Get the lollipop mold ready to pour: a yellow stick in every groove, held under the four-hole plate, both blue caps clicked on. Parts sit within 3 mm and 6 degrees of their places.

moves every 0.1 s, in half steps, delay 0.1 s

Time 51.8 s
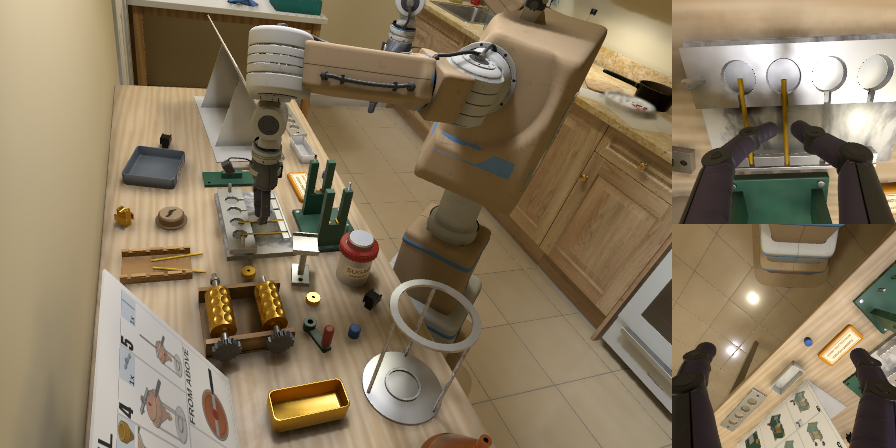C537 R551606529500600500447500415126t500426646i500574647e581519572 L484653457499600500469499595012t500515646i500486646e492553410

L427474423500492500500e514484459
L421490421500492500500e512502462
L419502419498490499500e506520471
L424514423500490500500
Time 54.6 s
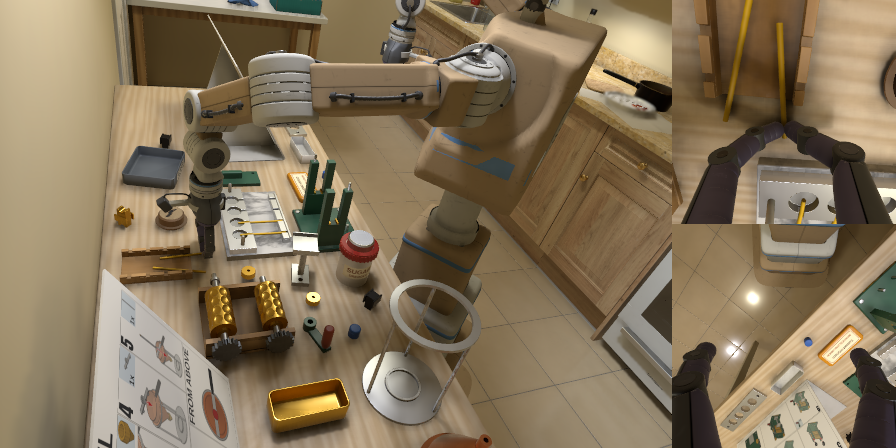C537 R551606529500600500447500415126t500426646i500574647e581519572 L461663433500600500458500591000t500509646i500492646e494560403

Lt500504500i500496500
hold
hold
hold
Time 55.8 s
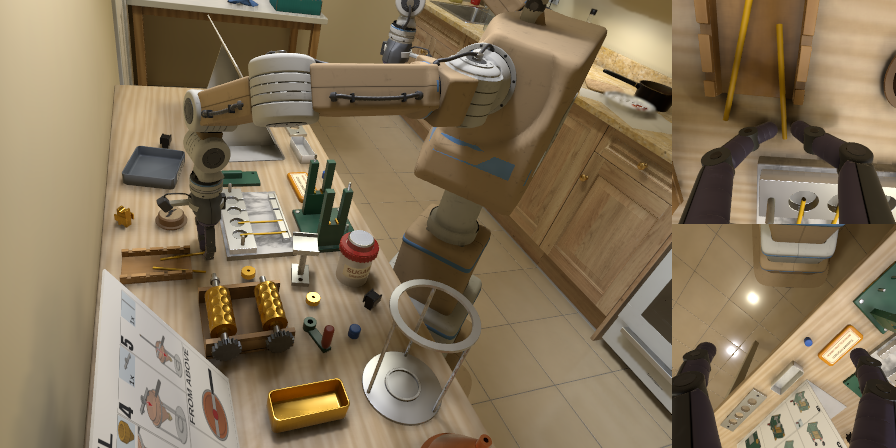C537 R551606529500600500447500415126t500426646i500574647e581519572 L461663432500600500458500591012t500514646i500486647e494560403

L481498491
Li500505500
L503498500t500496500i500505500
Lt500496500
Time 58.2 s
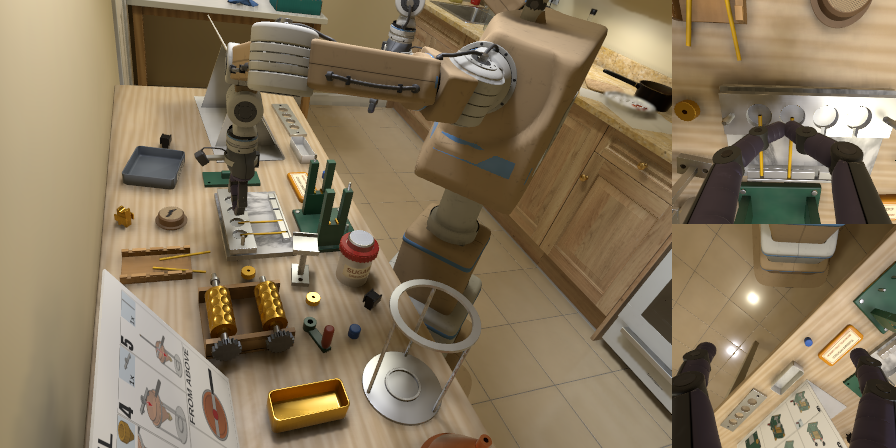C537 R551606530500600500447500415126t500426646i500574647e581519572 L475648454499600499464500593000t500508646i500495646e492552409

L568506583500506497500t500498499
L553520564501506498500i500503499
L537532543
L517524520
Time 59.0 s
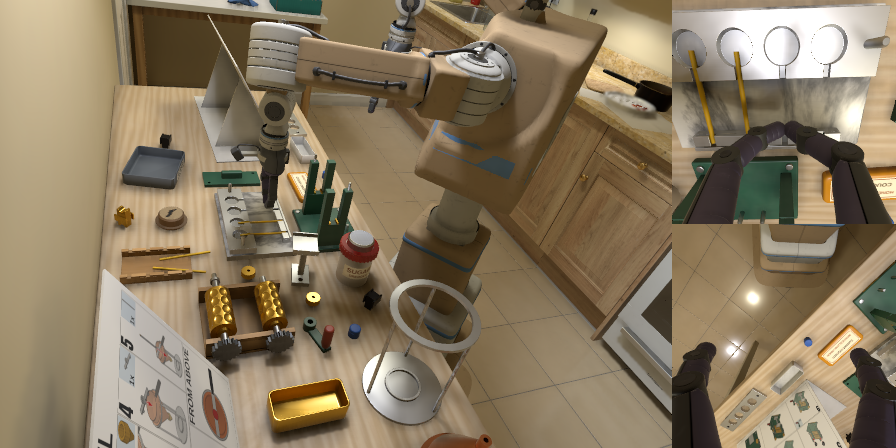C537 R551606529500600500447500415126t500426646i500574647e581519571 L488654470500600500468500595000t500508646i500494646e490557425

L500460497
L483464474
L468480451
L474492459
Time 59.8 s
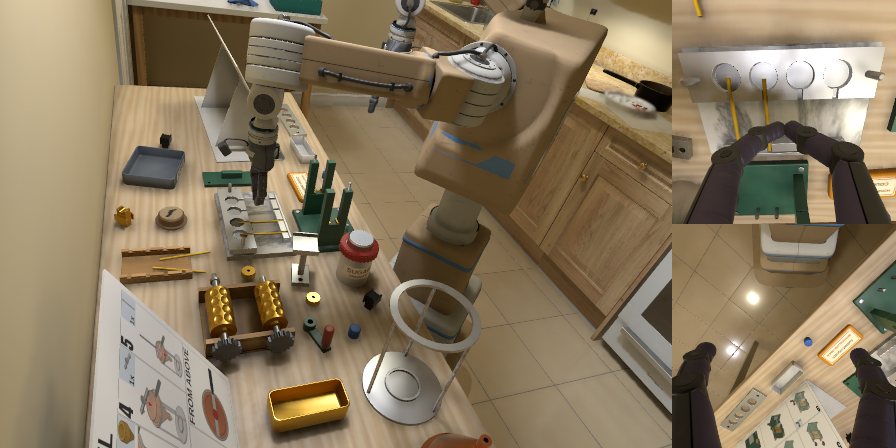C537 R551606530500600500447500415126t500426646i500574647e581519572 L483648464500600500468500595000t500508646i500494646e491553417

Li500504498
L504498498
hold
hold
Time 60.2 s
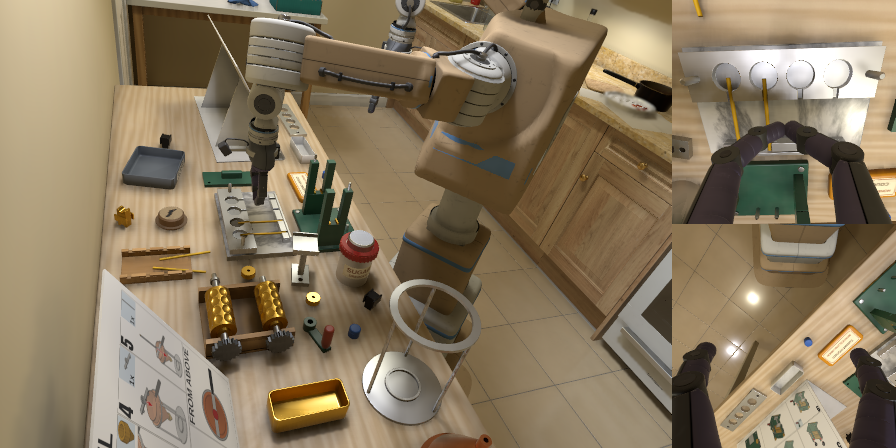C537 R551606529500600500447500415126t500426646i500574647e581519571 L483648463500600500468500595000t500508646i500495646e491553417

hold
Lt500501500i500500501
Lt500516505i500483506
Lt500539507i500466507
Lt500556502i500443502
Lt500545498i500454499
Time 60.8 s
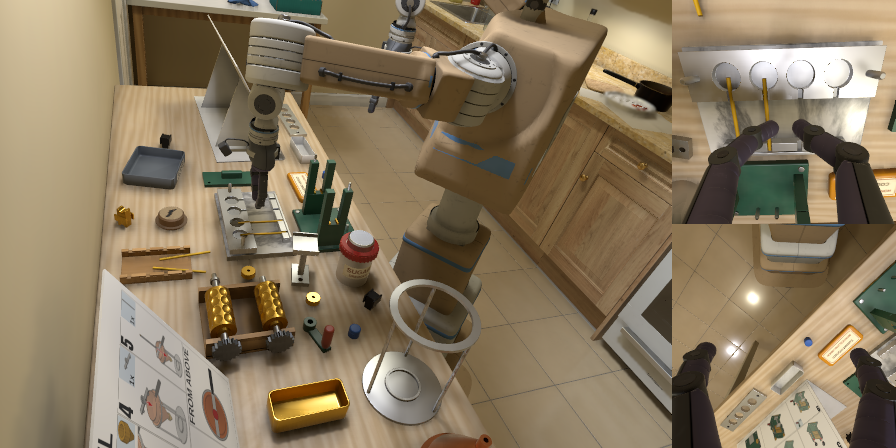C537 R551606529500600500447500415126t500426646i500574647e581519572 L483648463500600500468500595043t500533652i500474653e491553417

Lt500528494i500464494
Lt500514495i500480494
Lt500509497
Lt500504499
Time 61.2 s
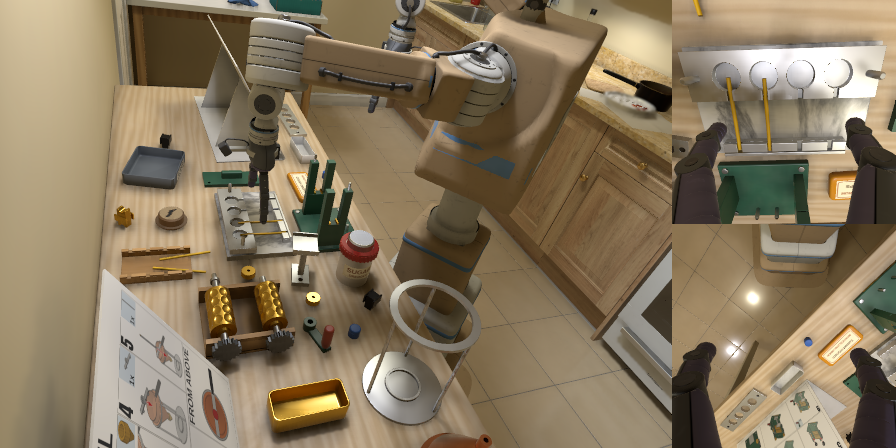C537 R551606529500600500447500415126t500426646i500574647e581519572 L483648463500600500468500595122t500571647i500432649e491553417

Lt500500499i500499499
L497496492t500487500i500511500
L486496477
L476498463500496500500t500488500i500511500e506496481
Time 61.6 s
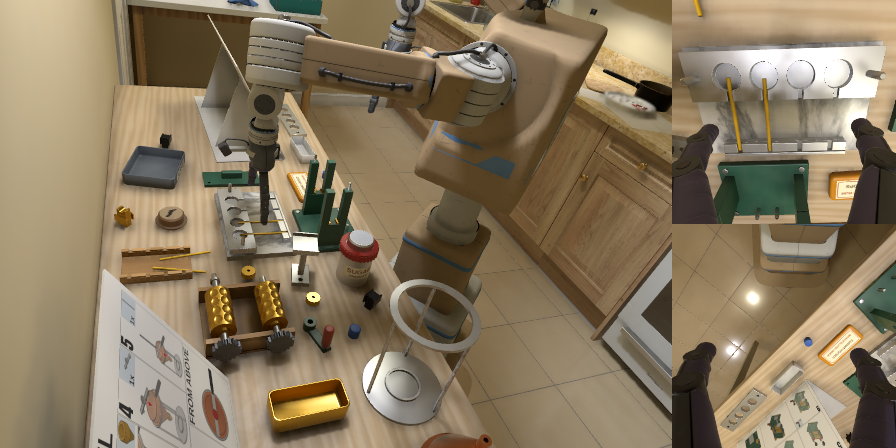C537 R551606529500600500447500415126t500426646i500574647e581519572 L482648462500600500469500595118t500568646i500433647e491553415

L472498459t500492499i500510499
L469496460499496502500t500494500i500510500
L470494458499496502500t500495500i500511500
L472496459500496500500t500495500i500511500
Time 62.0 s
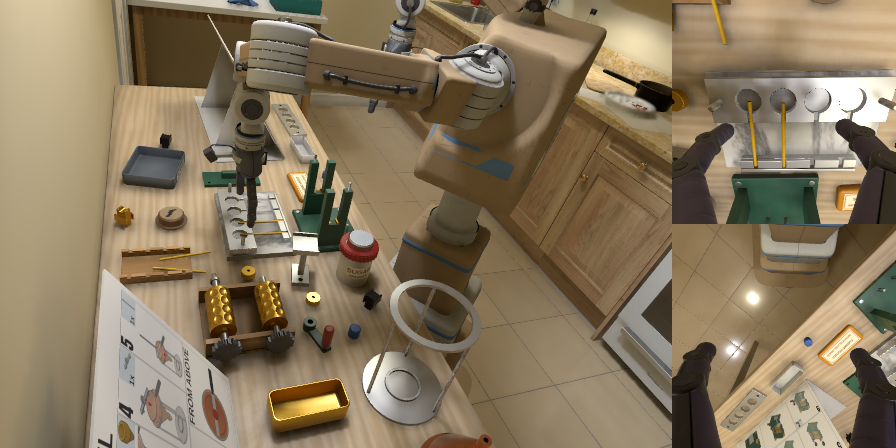C537 R551606529500600500447500415126t500426646i500574647e581519572 L476648455501600500466500594096t500557646i500444647e492552411

L472496459500496500500t500493500i500511497
L472496459499496502500t500492500i500511492
L472496459499496502500t500492500i500512486
L472498459499496502500t500492497i500512487
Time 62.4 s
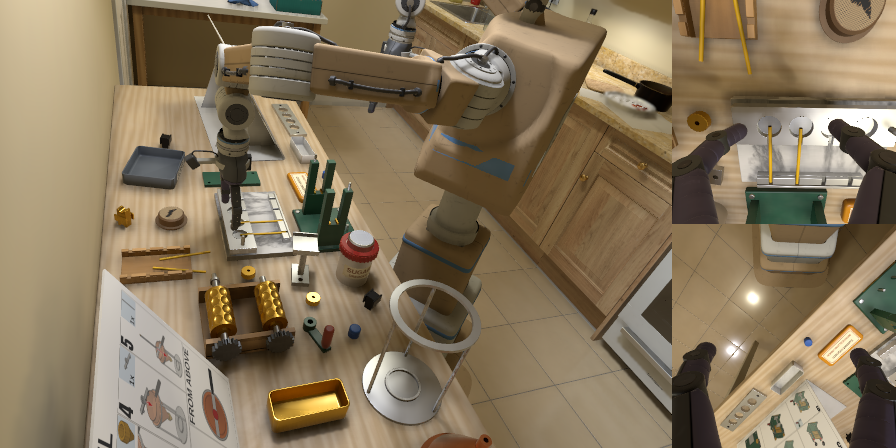C537 R551606529500600500447500415126t500426646i500574647e581519572 L470648447501600500464500593075t500550646i500458644e493553406

L472498459500496500500t500492494i500511491
L472500459500496500500t500492491i500510496
L472502462500496503500t500489488i500509499
L473512464499496502500t500490490i500513500
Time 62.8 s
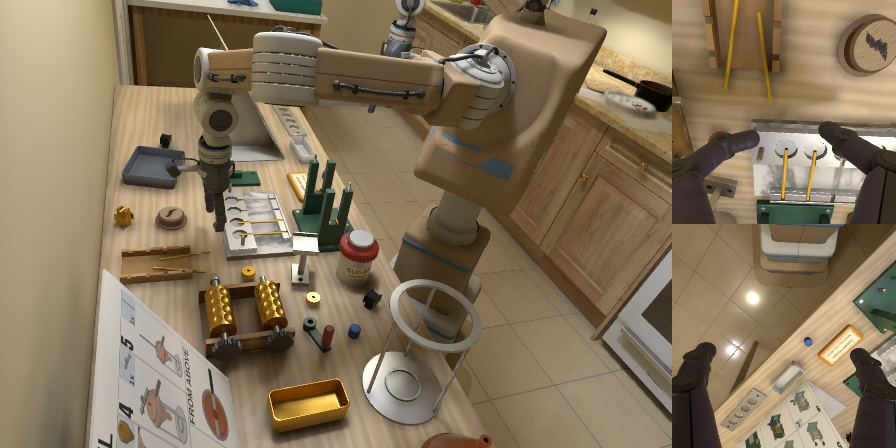C537 R551606529500600500447500415126t500426646i500574647e581519572 L462649437501600500461500592048t500538639i500474631e494553402

L476520466499496502500t500492493i500505500
L484528476t500494497i500506499
L493534486500498503500t500495499i500504499
L500528497t500495500
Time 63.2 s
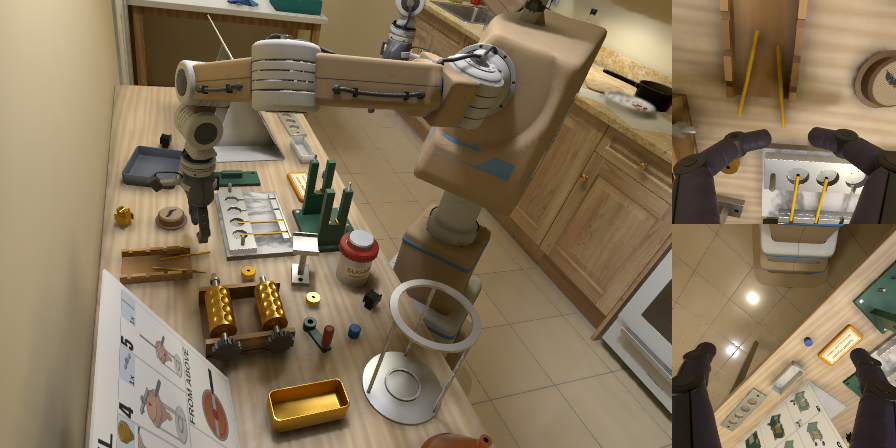C537 R551606529500600500447500415126t500426646i500574647e582519572 L457654431500600500459501591029t500527630i500482631e494557402

Lt500492500i500502500
L504498501500500500500t500494500
Lt500495500
L503496500t500496500
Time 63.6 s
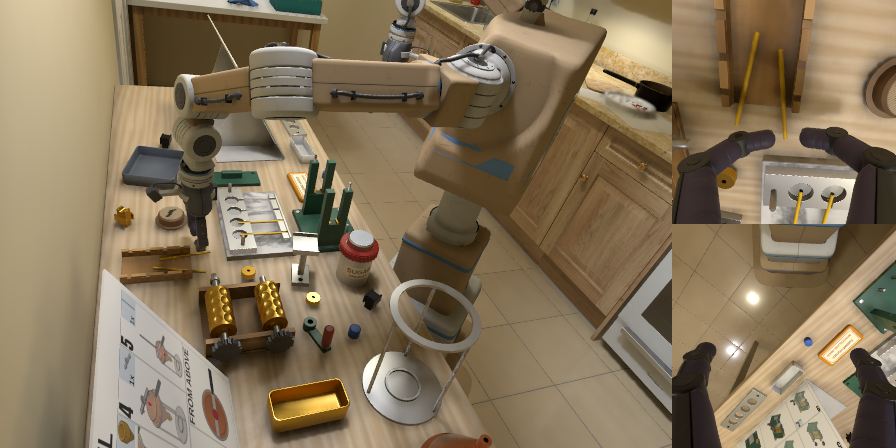C537 R551606529500600500447500415126t500426646i500574647e582519572 L457657431500600500458500591019t500520630i500485630e494558403

Lt500499500
L504508501500498500500t500499499i500504499
L504524501i500502499
L504534501t500497499i500505498
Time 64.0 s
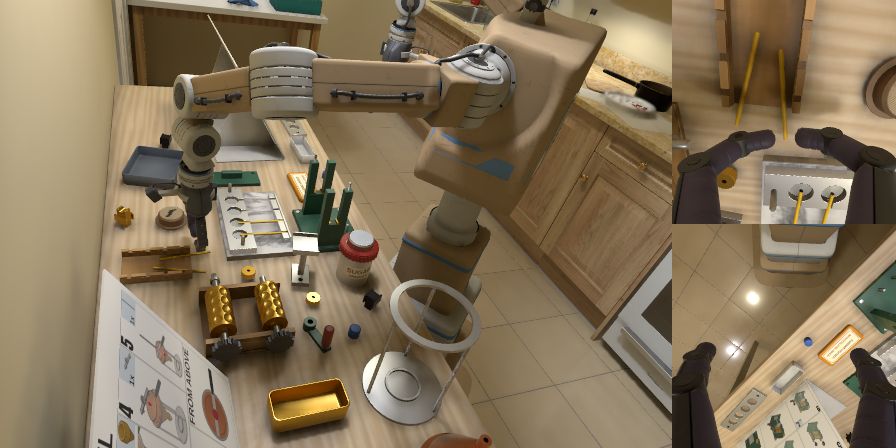C537 R551606529500600500447500415126t500426646i500574647e582519572 L457659431500600500457500591015t500518630i500486630e494559404

L504534501t500498501i500498501
L503524503500498503500
L503514500
hold
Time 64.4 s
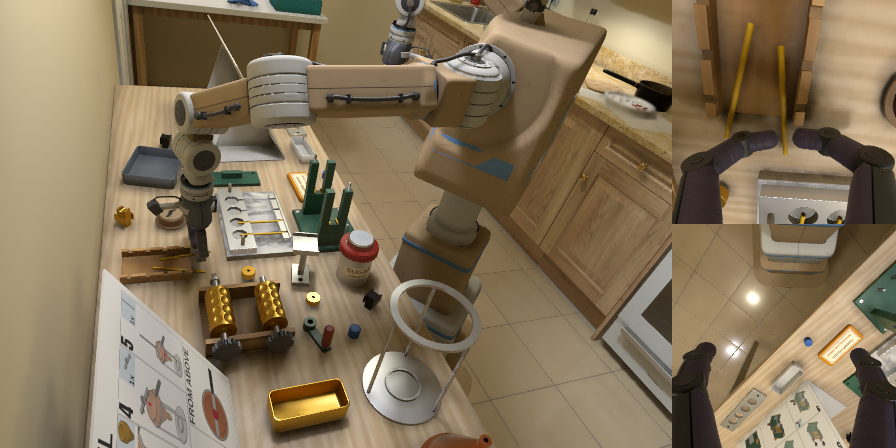C537 R551606529500600500447500415126t500426646i500574647e582519572 L457666431500600500457500590013t500516630i500486630e493563405

L503498500
hold
Lt500495500i500505500
hold
Lt500495500i500505500
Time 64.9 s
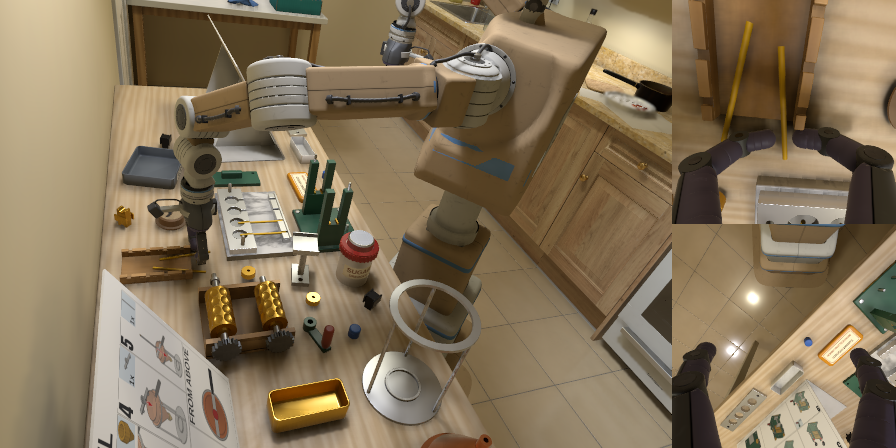C537 R551606529500600500447500415126t500426646i500574647e581519572 L457666431500600500457500590012t500515630i500486631e493563405

Lt500496500i500505500
Lt500496500i500505500
Lt500496500i500505500
Lt500498499i500502499
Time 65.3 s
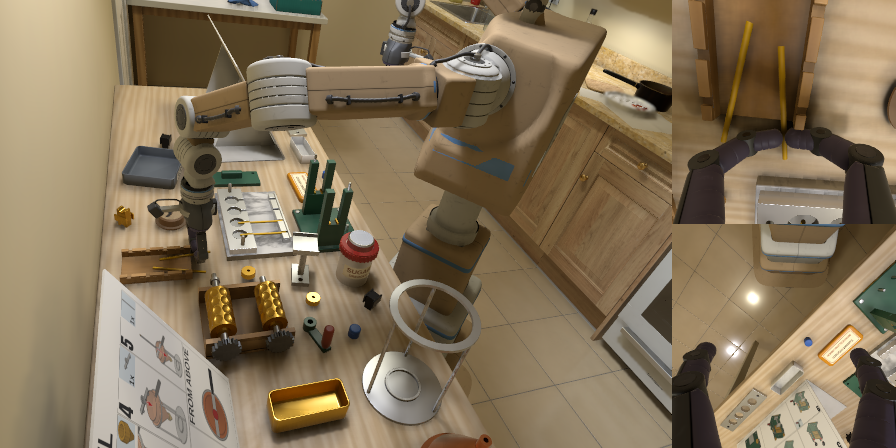C537 R551606529500600500447500415126t500426646i500574647e582519572 L457666431500600500457500590000t500508631i500492631e493563405

L504488501t500499498i500504497
L504482501t500498497i500506496e498486506
L503478500e495484506
L503476500t500497498e497486503
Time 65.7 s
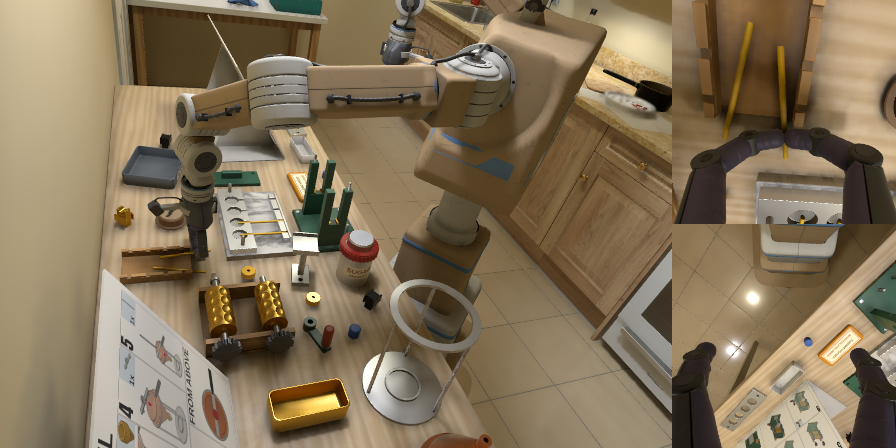C537 R551606529500600500447500415126t500426646i500574647e581519572 L457664431499600500457500590000t500508630i500493631e493560405

L503476500e501492498
L504478501
L503486500
hold
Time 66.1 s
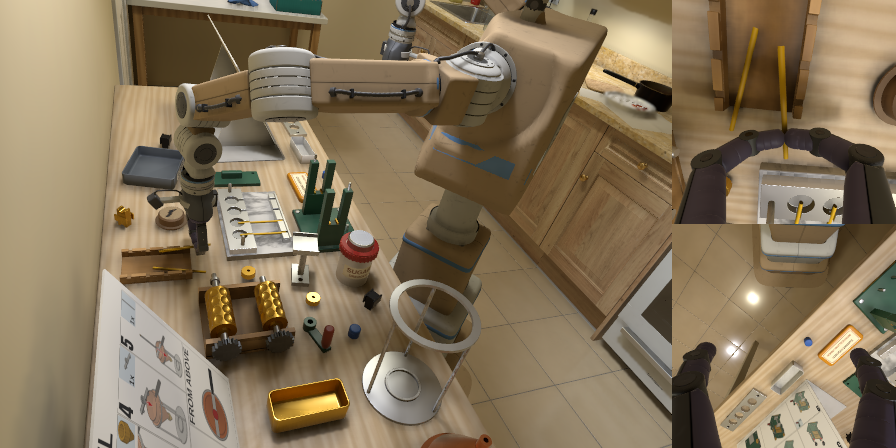C537 R551606529500600500447500415126t500426646i500574647e581519572 L457661431499600500457500590000t500508630i500493631e494559404

hold
L504492501
L508470507500502500500
L514446515500504500500
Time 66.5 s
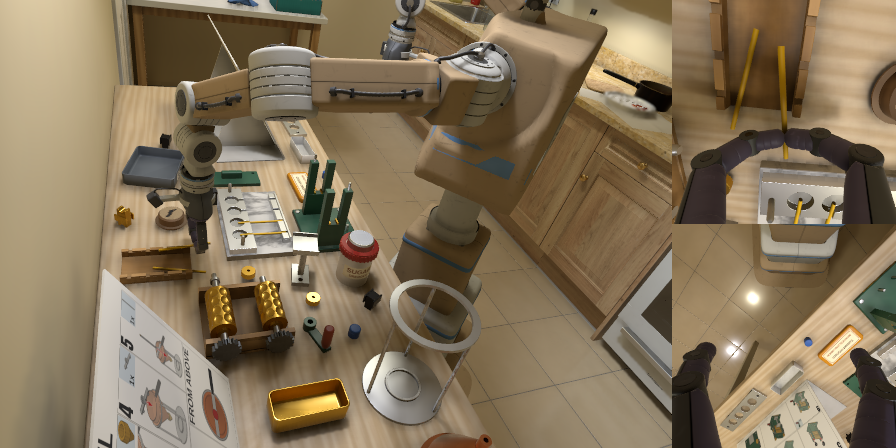C537 R551606529500600500447500415126t500426646i500574647e581519572 L457659431500600500457500590000t500508630i500493631e494557403

L534440540500506500500
L556450564498506499500
L568468583500508497500
L574484591500508497500
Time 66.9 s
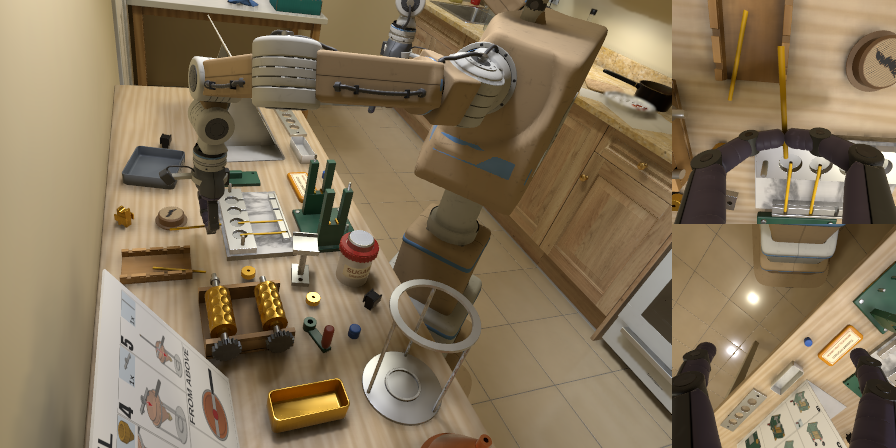C537 R551606529500600500447500415126t500426646i500574647e581519572 L465649440499600500460500592000t500509630i500493631e494553404

L576496595500508497500
L576500592500508500500
L576506592501508498500e485502572
L568516583501506498500
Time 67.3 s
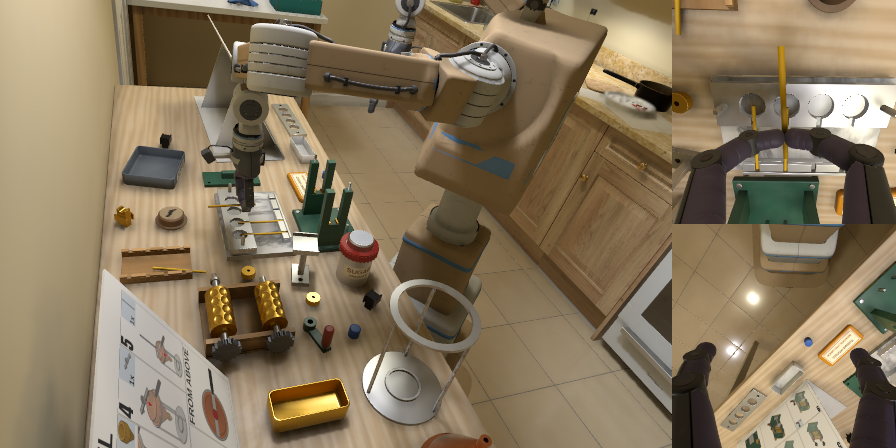C537 R551606529500600500447500415126t500426646i500574647e581519572 L480649459499600499466500594000t500509630i500493631e491553416

L553536562501506498500
L532548533500506500500
L515534513
hold
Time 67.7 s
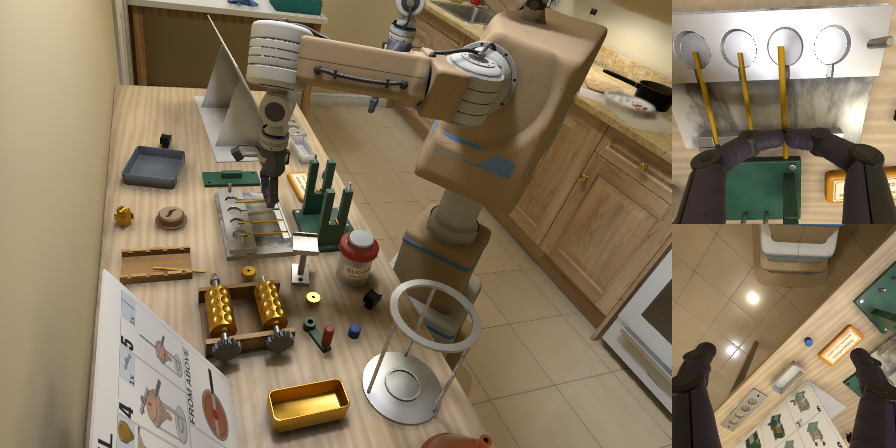C537 R551606529500600500447500415126t500426646i500574647e581519571 L489657470500600499470501595000t500509630i500493631e490558426

hold
hold
hold
hold
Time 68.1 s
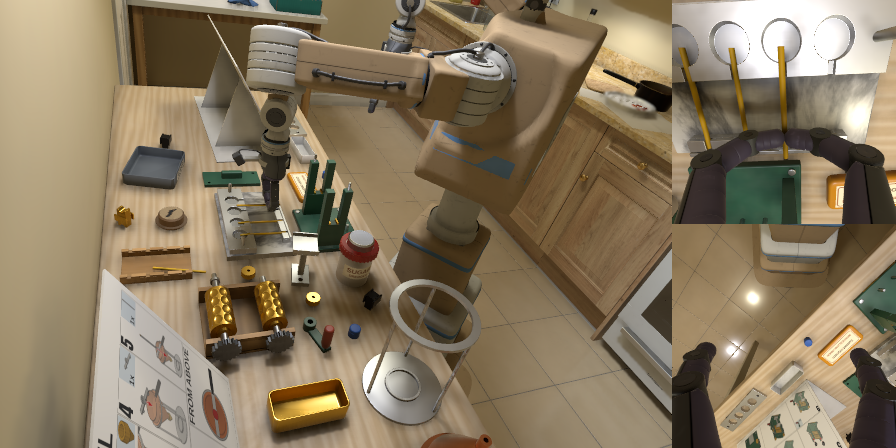C537 R551606529500600500447500415126t500426646i500574647e581519571 L489657470500600500470500595000t500509630i500493631e490558425

L500512500
L497526500t500497498i500505497
L500522500t500499499i500502499
L502510501t500501500i500499500
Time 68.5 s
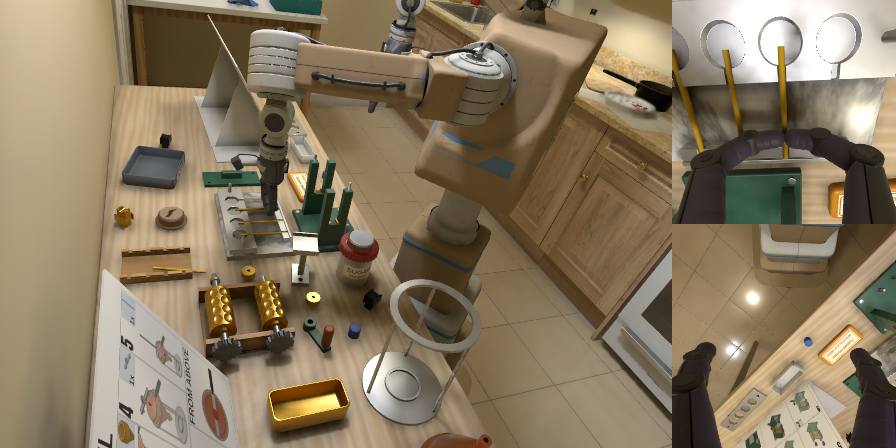C537 R551606529500600500447500415126t500426646i500574647e581519571 L488661470500600500470501595000t500509630i500493631e490561426

Lt500503500i500496500
Lt500506500i500494500
Lt500506500i500492500
Li500495500
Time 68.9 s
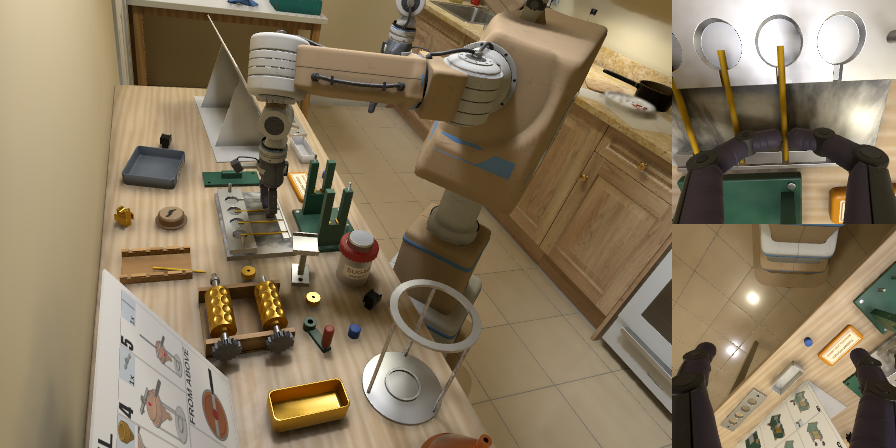C537 R551606529500600500447500415126t500426646i500574647e581519571 L488662470500600500470500595007t500513630i500489631e490561426

Lt500501500
L503488500
L503466497
L496446486501504498500t500501500
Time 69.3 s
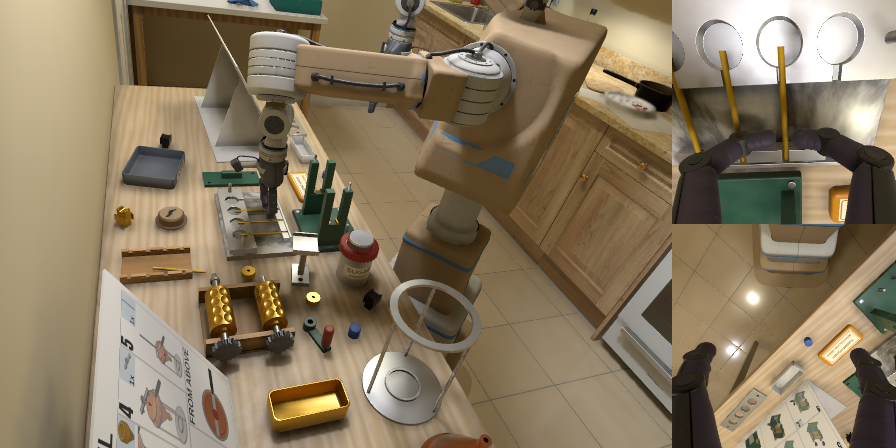C537 R551606529500600500447500415126t500426646i500574647e581519571 L488659470500600500470500595013t500515630i500485631e490560425

L481440457501508498500
L468448427500510500500
L458468408498512499500
L455486403498512499500
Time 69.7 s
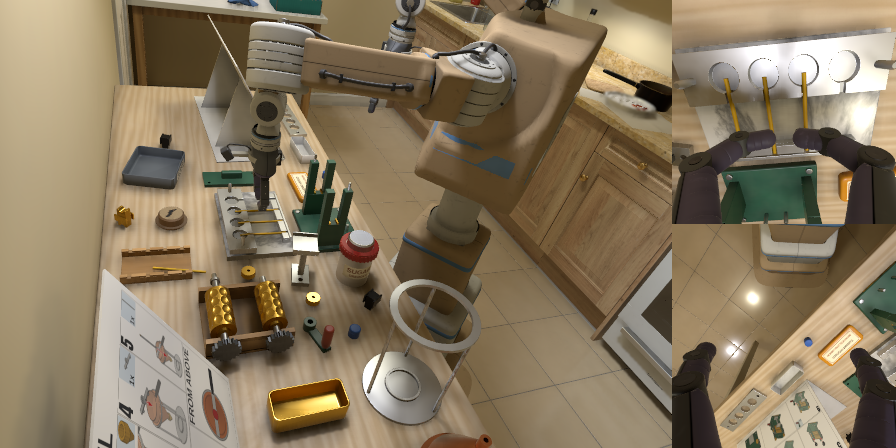C537 R551606529500600500447500415126t500426646i500574647e581519571 L483650460500600501475499597014t500516630i500485631e491554416

L452496400499512502500
L453498401499512502500e521494439
L455498400499512502500
L454498404500512500500
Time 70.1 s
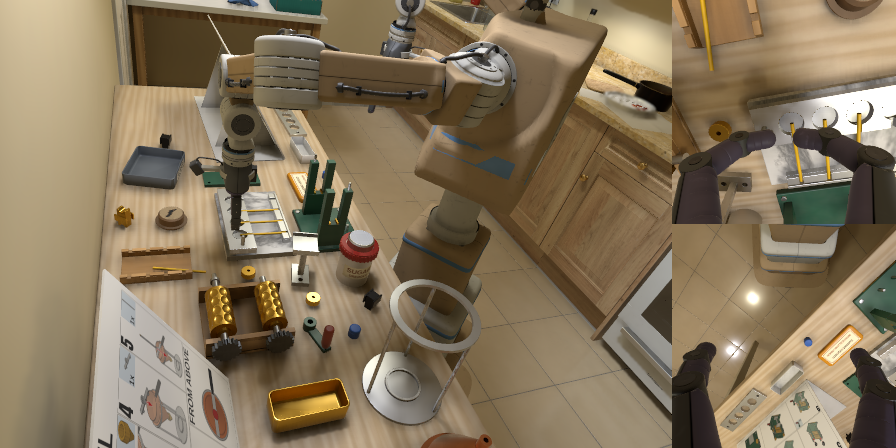C537 R551606529500600500447500415126t500426646i500574647e581519572 L471650437501600500485500599014t500516630i500485631e496553397

L453504401500512500500
L458516411499510502500e512520474
L472532438499508502500
L486540467499506502500
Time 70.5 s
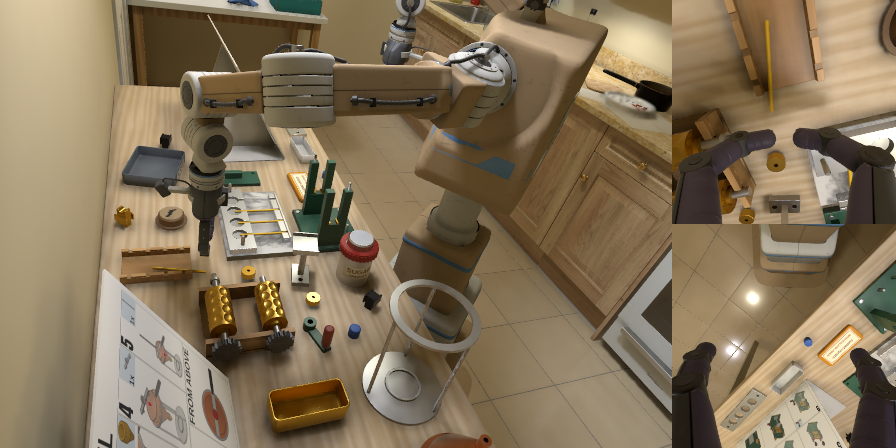C537 R551606529500600500447500415126t500426646i500574647e581519572 L463654419501600501492499600014t500516630i500485631e499556391

L498524490
hold
L504496501
hold
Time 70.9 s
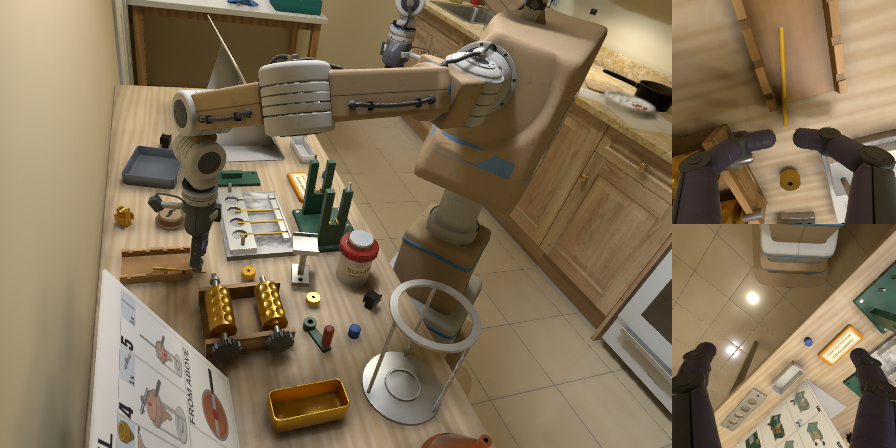C537 R551606529500600500447500415126t500426646i500574647e581519572 L462657418501600500493500600014t500516630i500485631e499557391

hold
hold
L503496503
hold
L503496503
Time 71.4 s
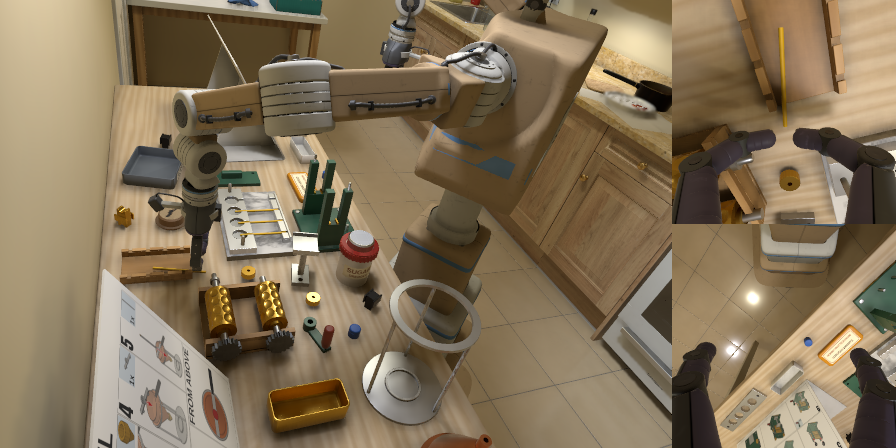C537 R551606529500600500447500415126t500426646i500574647e581519572 L462657418501600500493500600014t500516630i500485631e499557392

hold
hold
L503512500499500502500
L503528500
L503536500
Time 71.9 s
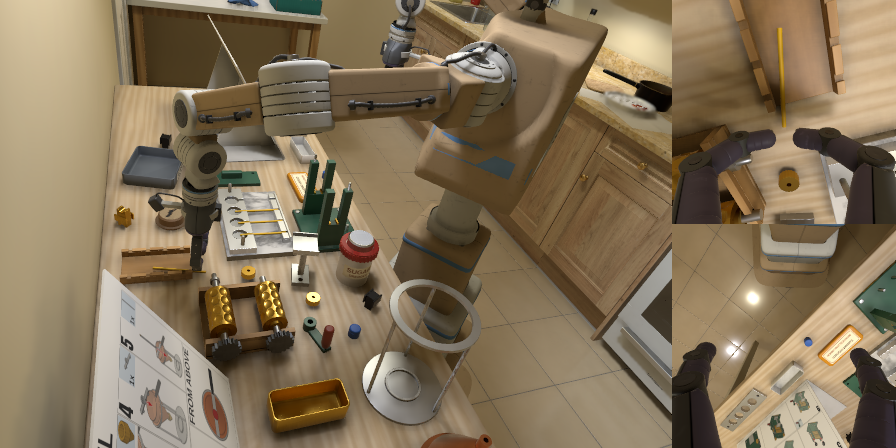C537 R551606529500600500447500415126t500426646i500574647e581519572 L462659418500600500493500600014t500516630i500485631e498559393

L502530501
L503520500
L503510500
hold
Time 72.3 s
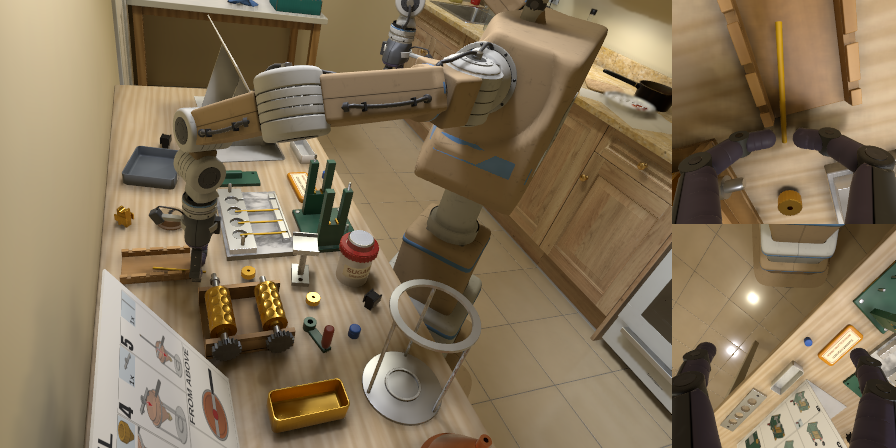C537 R551606529500600500447500415126t500426646i500574647e581519572 L462666418500600500493500600014t500516630i500485631e498561395

hold
hold
Lt500495500i500505500
hold
Lt500495500i500505500
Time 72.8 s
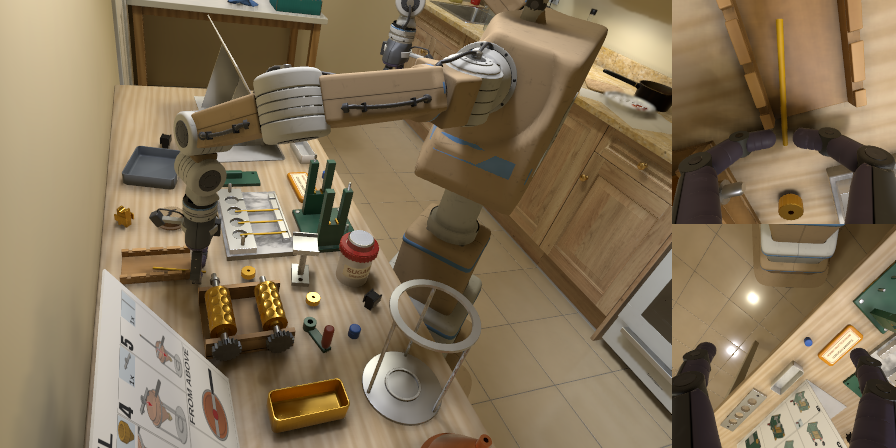C537 R551606529500600500447500415126t500426646i500574647e581519572 L462666418500600500493500600013t500515630i500486631e498562395

Lt500496500i500505500
Lt500497500i500505500
Lt500497500i500505500
Lt500496500
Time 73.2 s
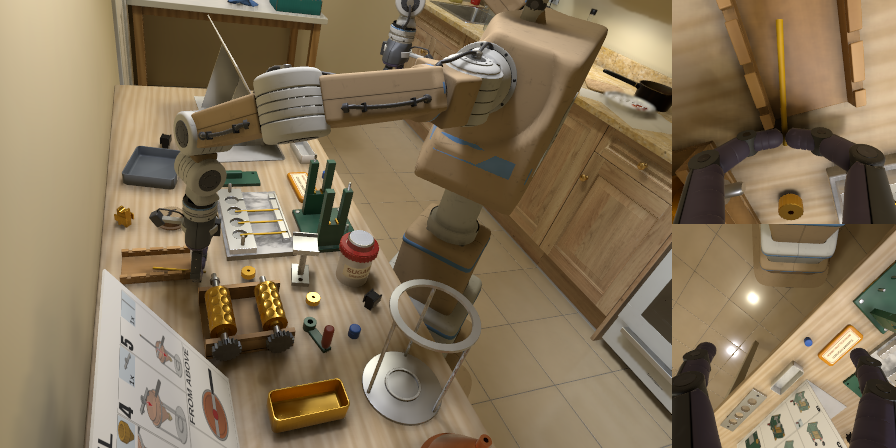C537 R551606529500600500447500415126t500426646i500574647e581519572 L462666418500600500493500600000t500509630i500492631e498562394

Lt500500499i500502499
Lt500498498i500505497
Lt500497498i500507496
hold
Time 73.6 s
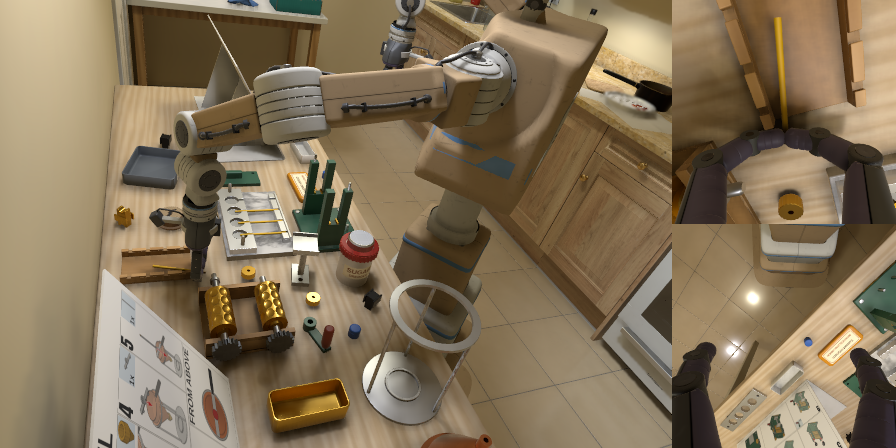C537 R551606529500600500447500415126t500426646i500574647e581519572 L462666418500600500493500600000t500508630i500495631e498562394

hold
Lt500497498
hold
hold
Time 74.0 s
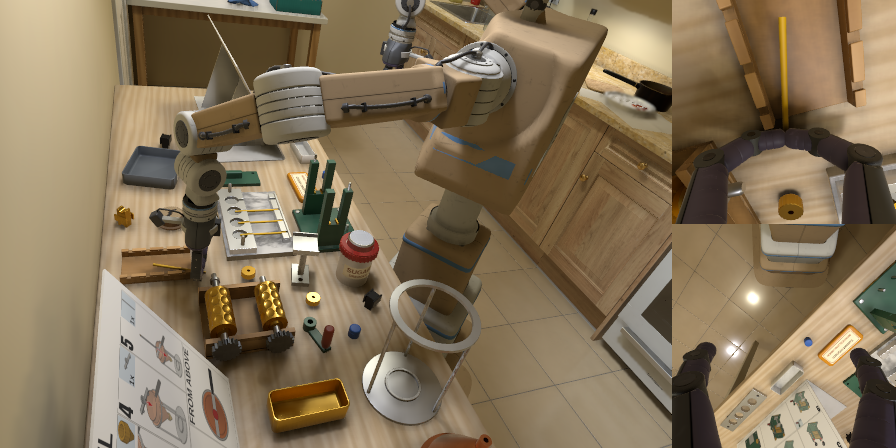C537 R551606529500600500447500415126t500426646i500574647e581519572 L462666418500600500493500600000t500507630i500495631e498562394

L508496512
L513494525
L515496532
L512498529
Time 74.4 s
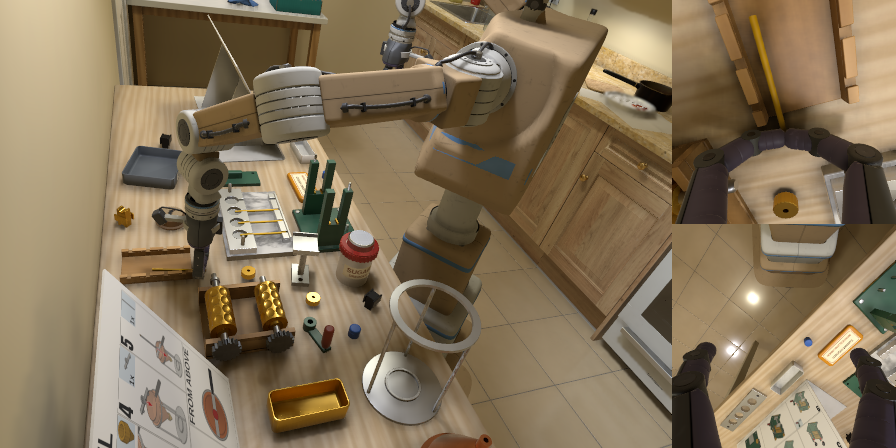C537 R551606529500600500447500415126t500426646i500574647e581519572 L463666421500600500493500600000t500507630i500495631e497561395

L508498518t500500499i500502498
Lt500505500i500495499
Lt500508501i500490500
hold
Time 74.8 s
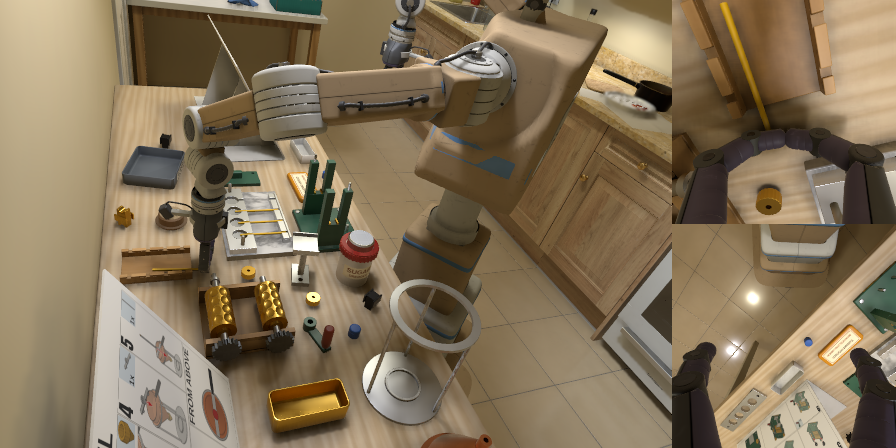C537 R551606529500600500447500415126t500426646i500574647e581519572 L464666424500600500493500600000t500510629i500493630e497562397

hold
Lt500501500
hold
hold
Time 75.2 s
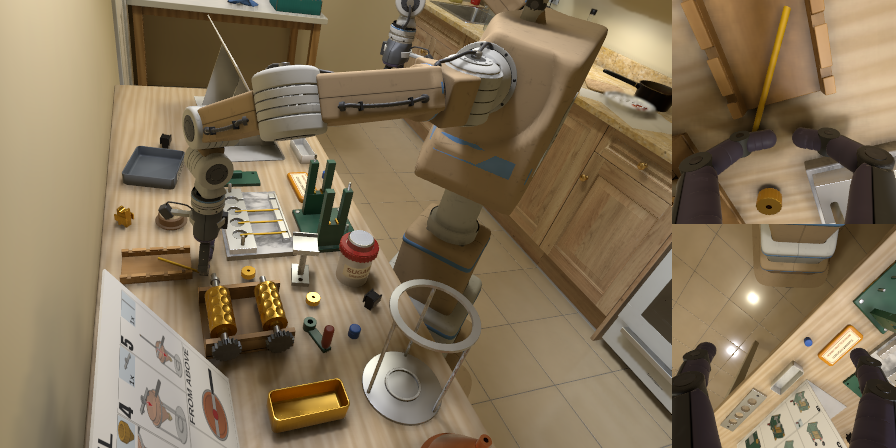C537 R551606529500600500447500415126t500426646i500574647e581519572 L464666424500600500493500600014t500515630i500485631e497562397

hold
hold
hold
L504486501
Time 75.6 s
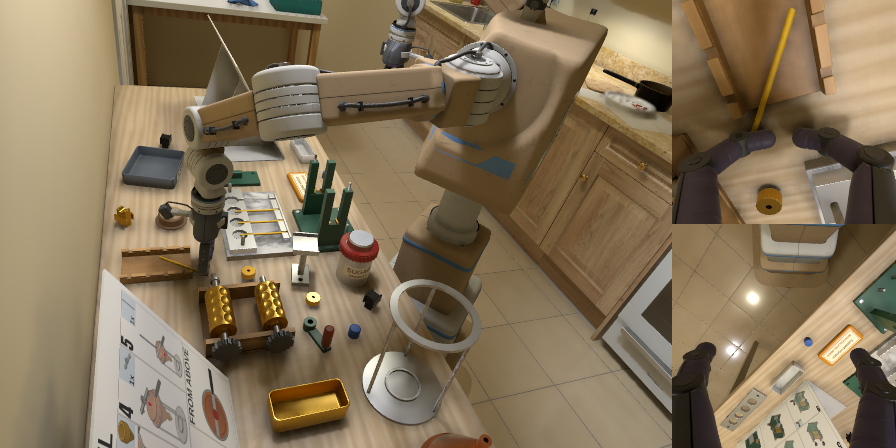C537 R551606529500600500447500415126t500426646i500574647e581519572 L464666424500600500493500600014t500515630i500485631e497562397

L503474500500498500500
L498474487500494500500
L493480475500488500500
L490490472500486500500
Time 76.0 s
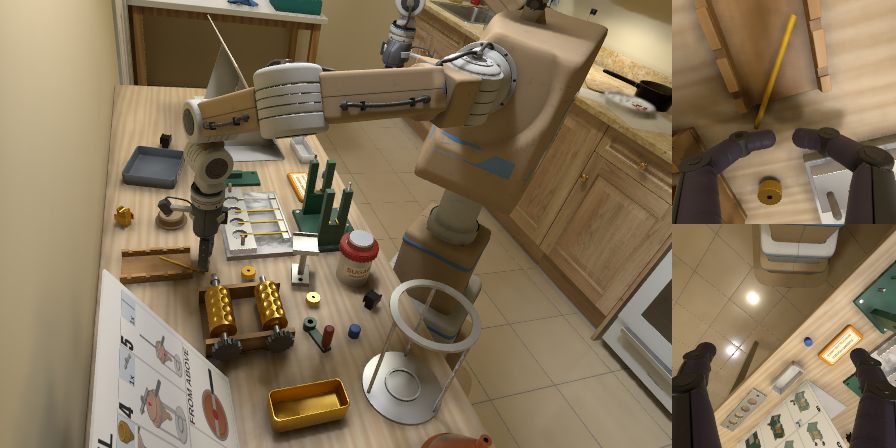C537 R551606529500600500447500415126t500426646i500574647e581519572 L463662423500600500491500600014t500515630i500485631e498560394

L491498477499490502500
L496500486499494502500
hold
hold
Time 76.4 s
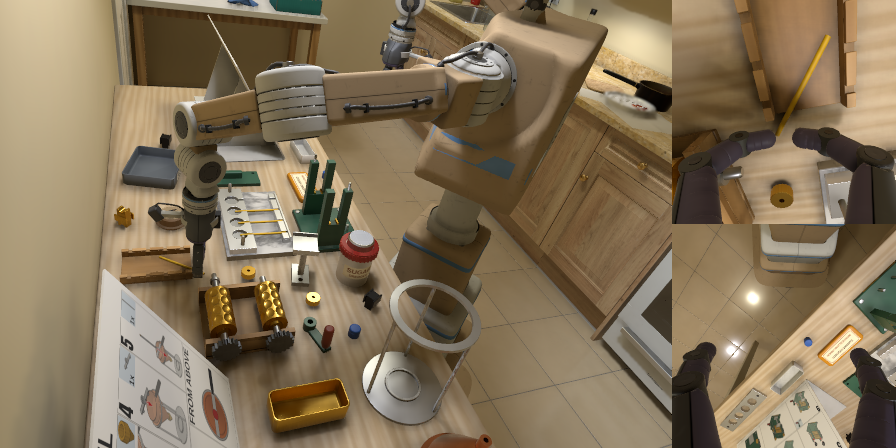C537 R551606529500600500447500415126t500426646i500574647e581519572 L461662419500600500484500599014t500515630i500485631e498560393

hold
L503508500
L501518498
L503518497
L503510500
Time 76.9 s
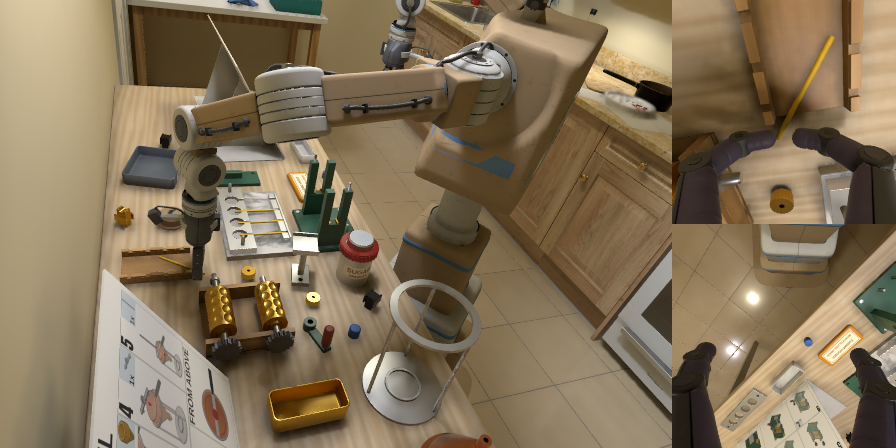C537 R551606529500600500447500415126t500426646i500574647e581519572 L461665418500600500484500599014t500515630i500485631e498562395

L503502505502498501500
L502498513502492501500
L500496518500488500500
L497496524500488500500
